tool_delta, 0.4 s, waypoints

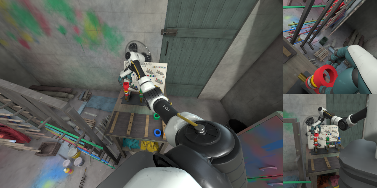R -123 500 604, 0 100 -1, -100 0 -8, 44, tips 15 17 124, 24 76 125, 6 77 125, -10 43 56, -22 42 51. Base. Head -40 45. Camera 1538, 0 71 70, 100 0 0

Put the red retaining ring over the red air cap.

R490507511500499502486t501520496i499490498m500491498r500500500l500500500 B500500500
